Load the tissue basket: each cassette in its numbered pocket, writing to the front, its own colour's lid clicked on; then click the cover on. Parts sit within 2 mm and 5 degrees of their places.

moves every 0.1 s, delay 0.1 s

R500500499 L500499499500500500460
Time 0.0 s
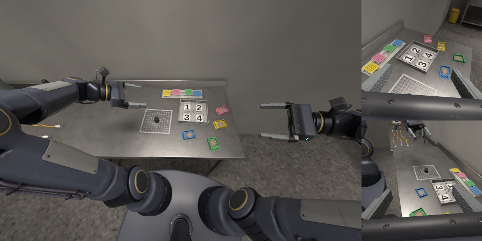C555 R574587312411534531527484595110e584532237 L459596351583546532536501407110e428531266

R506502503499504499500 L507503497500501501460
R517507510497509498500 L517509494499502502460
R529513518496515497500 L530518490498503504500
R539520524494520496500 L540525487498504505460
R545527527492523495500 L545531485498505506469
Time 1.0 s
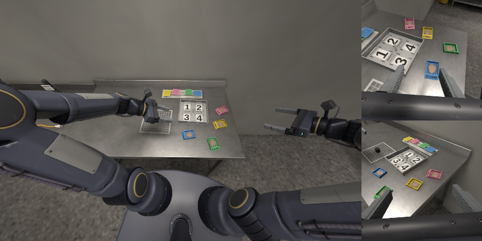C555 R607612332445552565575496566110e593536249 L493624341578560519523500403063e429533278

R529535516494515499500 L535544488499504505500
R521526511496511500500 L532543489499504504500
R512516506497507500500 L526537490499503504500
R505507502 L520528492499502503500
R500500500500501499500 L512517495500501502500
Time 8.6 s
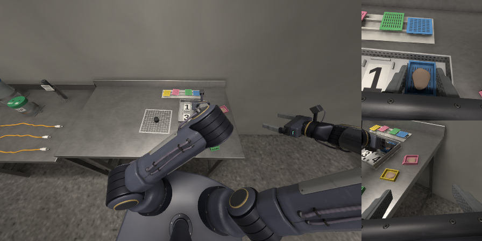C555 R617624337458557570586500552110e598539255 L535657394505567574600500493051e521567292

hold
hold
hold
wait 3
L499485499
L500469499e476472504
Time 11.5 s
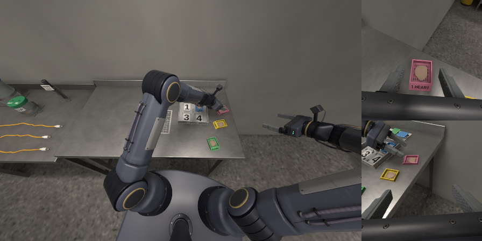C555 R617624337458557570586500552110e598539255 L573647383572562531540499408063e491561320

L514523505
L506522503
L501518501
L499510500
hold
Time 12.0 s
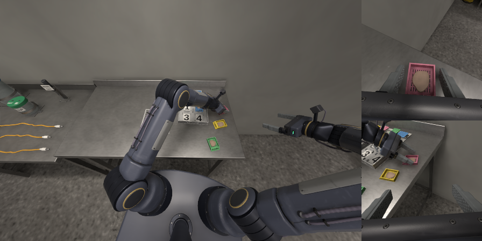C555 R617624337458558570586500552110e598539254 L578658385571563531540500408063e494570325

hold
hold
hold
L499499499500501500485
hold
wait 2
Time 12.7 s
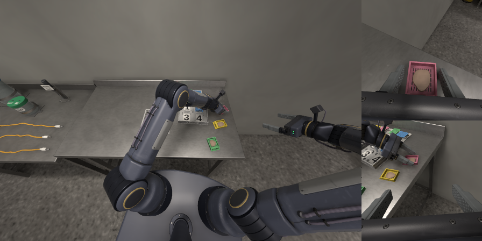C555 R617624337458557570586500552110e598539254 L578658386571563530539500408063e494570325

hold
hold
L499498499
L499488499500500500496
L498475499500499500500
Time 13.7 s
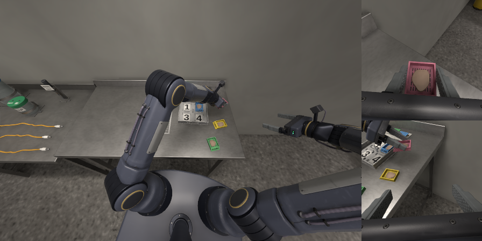C555 R617624337458557570586500552110e598539255 L569640386566563541553500415051e491556315

L464494500499484501500e457491512
L468496498499486501500e455500517
L475497498500488500500e465503514
L477497500501489499500e476501507
L478497500500489500500e485498502
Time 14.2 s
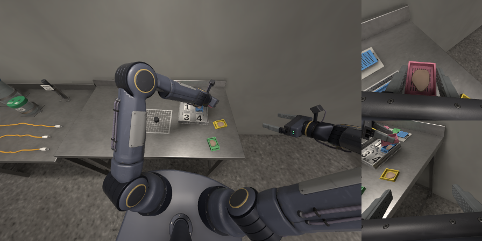C555 R617624337458557570586500552110e598539255 L553637386552563558574500433051e468552321

L476498500500489500500e488497499
L465500499500484500500e488494496
L447503499500476500500
L437507499500471500500
L435512499500470500500
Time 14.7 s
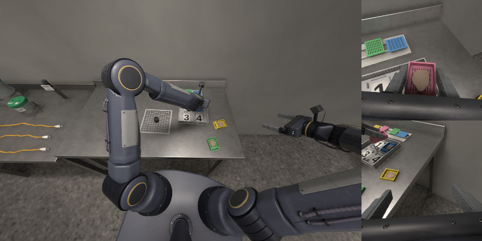C555 R617624337458557570586500552110e598539255 L534637386533563570591500458051e462549319

L446514498500474501500
L459512498500480501500
L474508498500488500500
L489503499500495500500
hold
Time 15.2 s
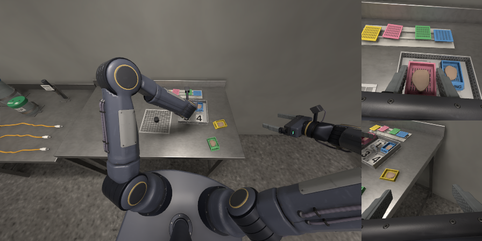C555 R617624337458558570586500552110e598539255 L513643386506563578600500492051e460549319

hold
L499501501
L500507510
L501513520
L501518524500501500500
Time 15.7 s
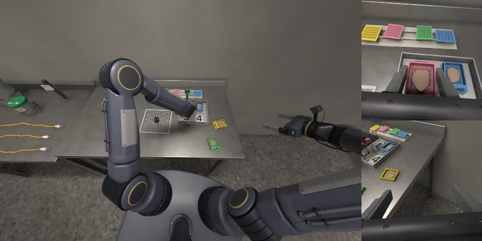C555 R617624337458557570586500552110e598539255 L514646390506563577600500492051e461552322

L501520521
L500519512
L499517504
L499513499
L499510498
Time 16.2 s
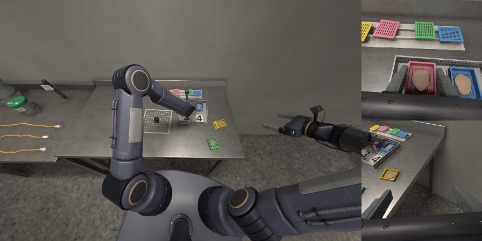C555 R617624337458558570586500552110e598539255 L514655396506563577600500492051e463558327

hold
L499501499
hold
hold
L499499499
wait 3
L499499500500500500512
hold
hold
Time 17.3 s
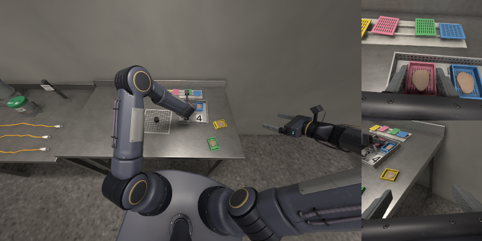C555 R617624337458557570586500552110e598539255 L514657396506563577600500492051e464560329

hold
hold
hold
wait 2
L499486499
L500471498499501500500
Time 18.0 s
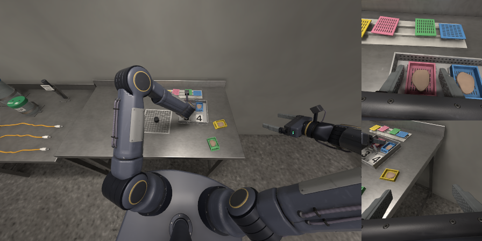C555 R617624337458557570586500552110e598539255 L514657396506563577600500492063e464560329

L505456495499504500500
L512450490499509500500
L528459477498520500500
L543475465496531501500
L551491458495537502500
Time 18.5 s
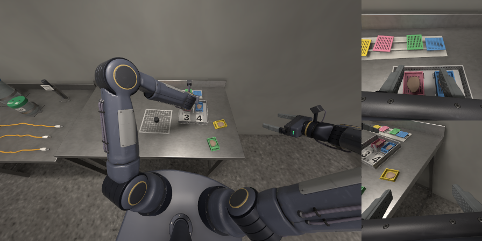C555 R617624337458557570586500552110e598539255 L522636390522565573596500471063e457546316

L551499457496537502500
L543505463497532501500
L535508468497527501500
L530510471498524502500e500512514
L533514468498526503500e488530532
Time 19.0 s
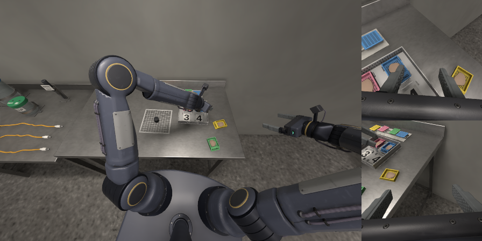C555 R617624337458557570586500552110e598539255 L546637370555570545564499423063e459547317

L537520464498530503500
L535520465498529502500
L527516472499523502500
L514508483500514501500
L505503492
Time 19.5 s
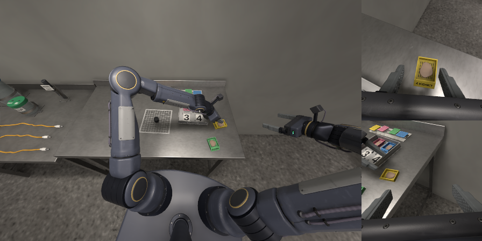C555 R617624337458558570586500552110e598539254 L561645356565574518528499404063e455565333

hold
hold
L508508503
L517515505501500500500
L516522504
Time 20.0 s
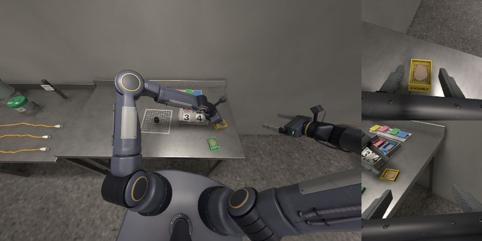C555 R617624337458558570586500552110e598539255 L567649355565574515522500403063e459571336

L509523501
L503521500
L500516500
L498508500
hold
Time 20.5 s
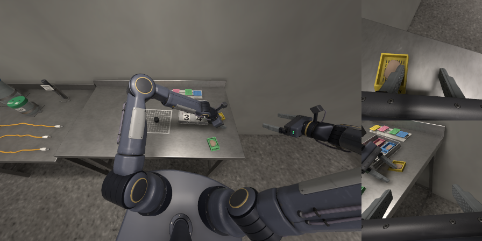C555 R617624337458558570586500552110e598539255 L569658356566574515522500403063e464574337

hold
hold
L499485498
L498469501499499501500
L492461511
L486467522500499501500
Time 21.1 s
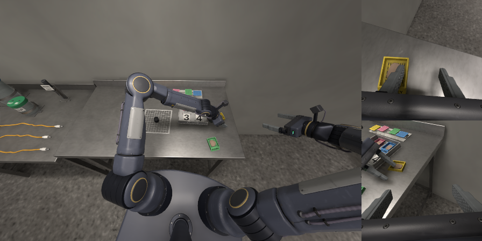C555 R617624337458557570586500552110e598539255 L569650357565574516523500403063e459572337

L484486528499498500500
L486504526499498500500
L490509516
L496504505
hold
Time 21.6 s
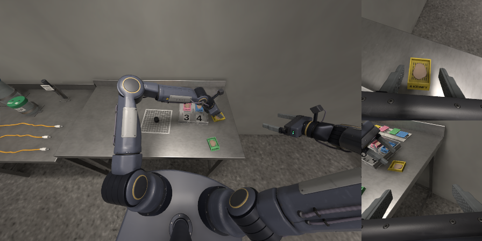C555 R617624337458558570586500552110e598539254 L563647368564575516525499403063e453577339

hold
L499499499
hold
L499498499
hold
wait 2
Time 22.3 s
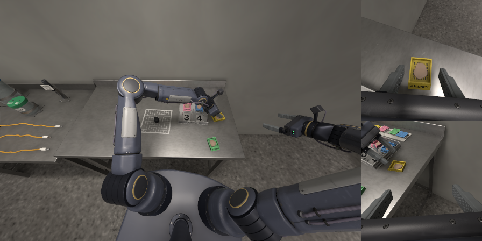C555 R617624337458557570586500552110e598539255 L563647368564575516525499403063e453577339

L509506502
L517513504501500499500
L516520503
L508522502
L502520501
L500515500
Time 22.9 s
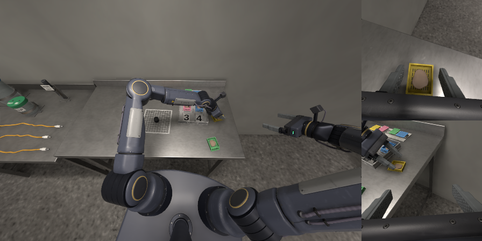C555 R617624337458558570586500552110e598539255 L568654369565575517525500403063e460582341

L499508499
hold
hold
hold
L499499499500500500485
hold
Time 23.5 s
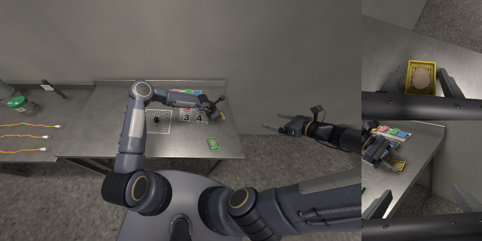C555 R617624337458557570586500552110e598539254 L569659370565574517525500403063e461584342

hold
hold
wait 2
L499490499500500499496
L499475499
L493462499500494500500
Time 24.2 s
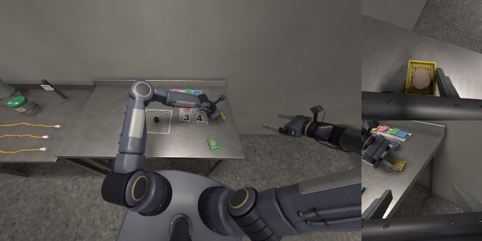C555 R617624337458557570586500552110e598539254 L569656370565574517525500403051e459583341

L483455497500484501500e500442473
L476461495501476501500e509427459
L472476495501472500500
L471490495500470500500
L469495495499469500500
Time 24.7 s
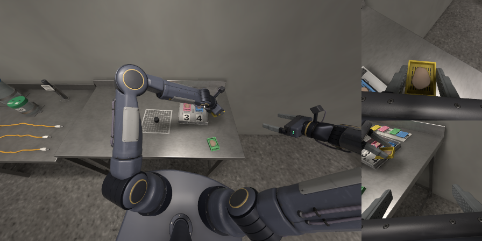C555 R617624337458557570586500552110e598539255 L561640368557574535552501415051e463557327

L467498495499468500500
L464501495500466499500
L462505493500464499500
L460509491500462500500
L465510491500467500500
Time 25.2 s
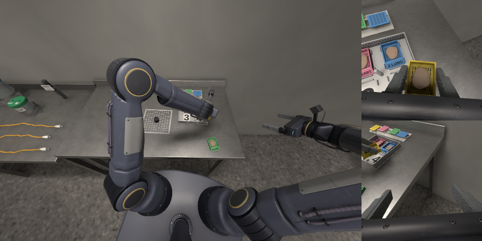C555 R617624337458557570586500552110e598539255 L541640365525574563593499464051e474543308

L474509493499476500500
L486505495499487500500
L494502498
hold
hold
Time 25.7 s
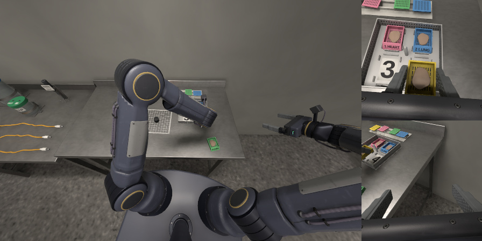C555 R617624337458558570586500552110e598539255 L532643363505574567600499493051e477543307

L499499499500500500500
hold
L500503504
L501510513
L501517519
L500521519
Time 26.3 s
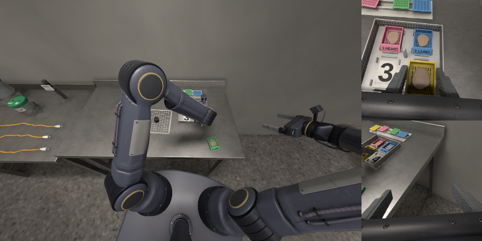C555 R617624337458557570586500552110e598539255 L533646367505574567600500493051e479544309

L500520513500500500500
L500518505
L499514500
L498511499
L498507499
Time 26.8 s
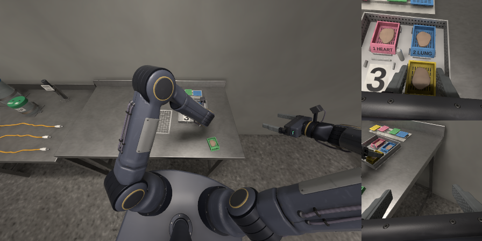C555 R617624337458557570586500552110e598539255 L533656371505574567600500493051e484551315

L499503499
hold
hold
L499500499500500500512
hold
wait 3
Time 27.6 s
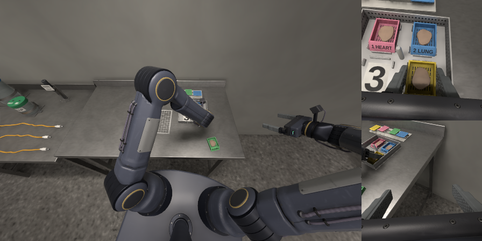C555 R617624337458557570586500552110e598539255 L533657371505574567600500493051e485552315

hold
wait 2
L499485500
L499470499
L501454494501499500500
L503450486501498500500
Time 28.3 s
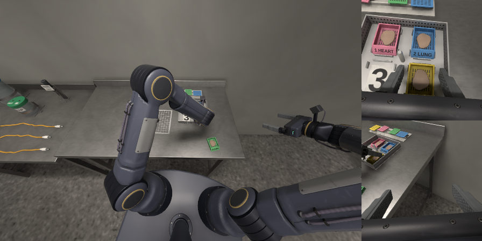C555 R617624337458557570586500552110e598539255 L533652371505574567600500493063e482549313

L509460469502495500500
L514475454503493500500
L517490444504491500500
L517500442504490500500
L516508442503491501500
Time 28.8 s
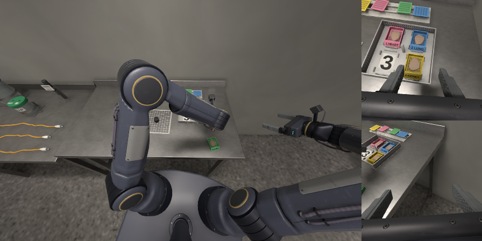C555 R617624337458557570586500552110e598539255 L539635354499572570600500503063e482541301

L516512443503491501500
L515517446504491501500
L514520451503492501500
L511519461502494500500
L507515471502496500500
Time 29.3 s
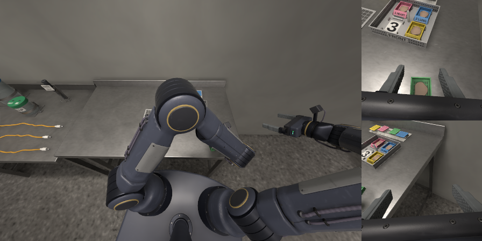C555 R617624337458557570586500552110e598539255 L547642325486567573598500519063e502546290

L503508484
hold
hold
hold
hold
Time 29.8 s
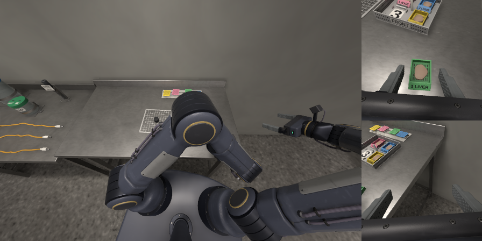C555 R617624338458558570586500552110e598539255 L550646317483566574598500522063e508549286

hold
L500499500
hold
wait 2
L496507510
L493514520500499500500
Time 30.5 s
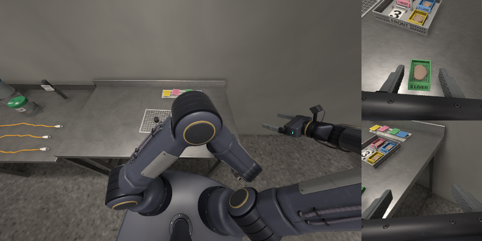C555 R617624338458557570586500552110e598539255 L549647319483566574598500522063e509550287

L492521519
L495524512
L497522505
L499517501
L499508499
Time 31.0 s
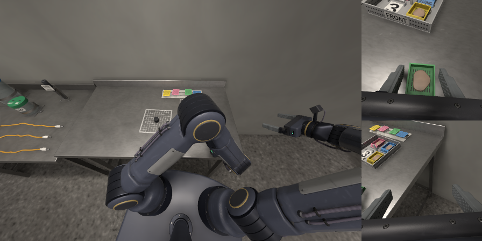C555 R617624337458557570586500552110e598539255 L547657325482566573597500523063e512555290

L499503499
hold
hold
L499499500500500499485
hold
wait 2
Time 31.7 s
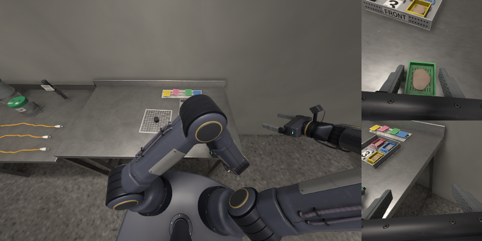C555 R617624337458557570586500552110e598539255 L548659325483566573597500523062e513556290

hold
hold
L499491499500500500496
L499477499
L494463504500501500500
L485453514500503500500
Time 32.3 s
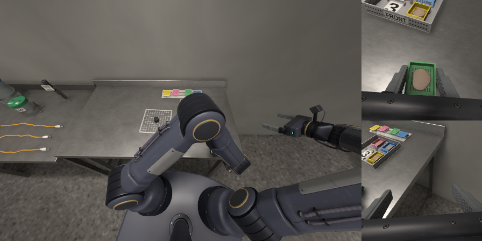C555 R617624337458557570586500552110e598539255 L547655325483566573597500523051e511553290

L474457526500506500500
L463470537500508500500
L456484545500510500500
L455495546500511500500
L455503545501511500500
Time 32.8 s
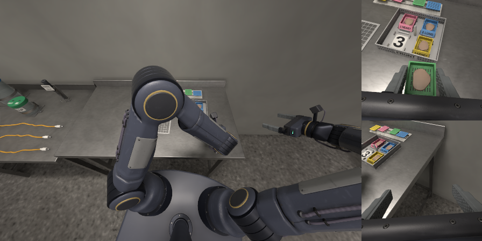C555 R617624337458557570586500552110e598539255 L531637343493566575600500509051e482538296

L457511543501510500500
L462515538500509499500
L471514529500507499500
L481509517500504500500
L491503506
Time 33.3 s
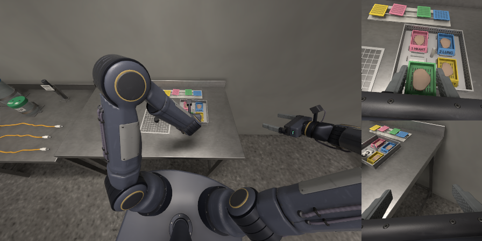C555 R617624337458557570586500552110e598539255 L512643363505566575600499493051e469539304

L498500501
hold
hold
L500505510501500500500
L501511520
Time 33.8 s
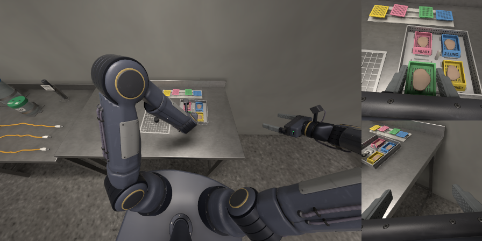C555 R617624337458557570586500552110e598539255 L512644364506566575600500493051e470540305

L501517523501500500500
L501519520
L500519511
L499516503
L499513499
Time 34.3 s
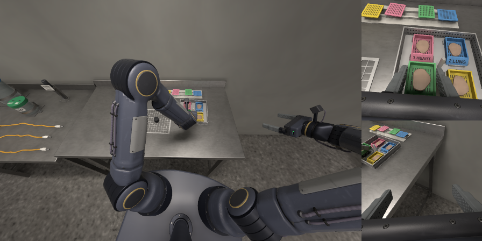C555 R617624337458558570586500552110e598539255 L512654373505565576600500493051e475547314

L499509499
L499505499
hold
hold
L499500499501500500512
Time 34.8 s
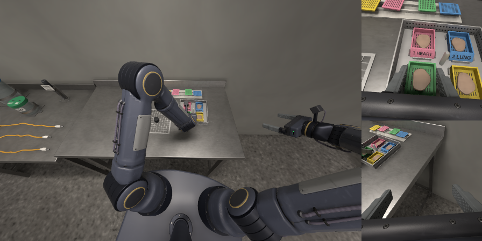C555 R617624337458557570586500552110e598539255 L512657373506565576600500493051e476549316

hold
L499500499500500500500
hold
hold
hold
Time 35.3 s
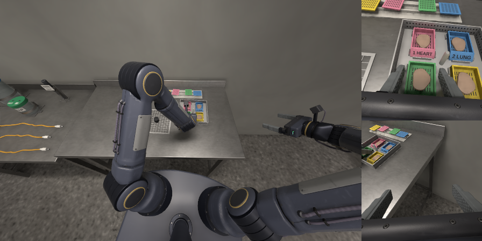C555 R617624337458557570586500552110e598539255 L512657373506565576600500493063e476549316

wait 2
L499488500
L499476500
L499464499
L499460499
L499465499
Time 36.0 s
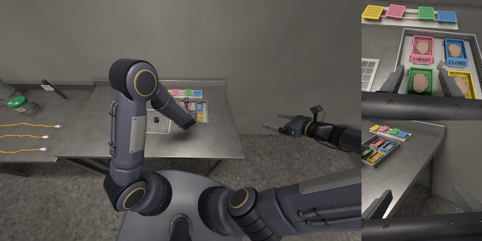C555 R617624337458557570586500552110e598539255 L512646373506565576600500493063e470541308

L499472499
L499485499
L499494500
hold
hold
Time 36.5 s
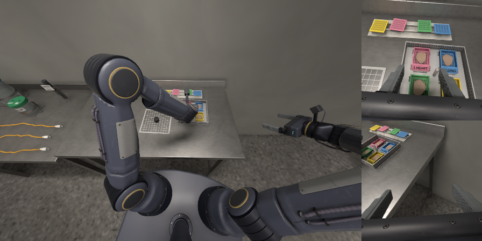C555 R617624337458557570586500552110e598539255 L512637373506565576600500493063e467538303

hold
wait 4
B499500496
B496499485
B491498469
B486498453
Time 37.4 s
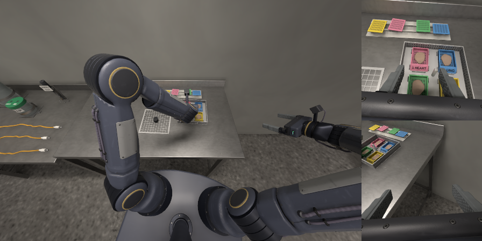C555 R617624337458558570586500552110e598539254 L512637373506565576600500493063e467538303

B482498442
B480498433
B479497428
B479497428
B480497434
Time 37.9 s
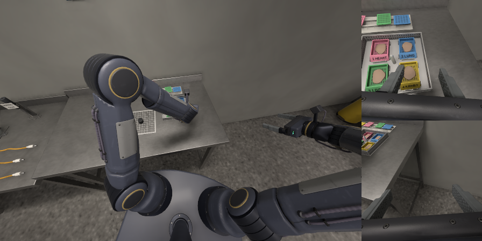C555 R617624337458557570586500552110e598539255 L512637373506565576600500493063e466538303

L498500499 B483498443
B487499456
B492499470
B497499487
B499500489
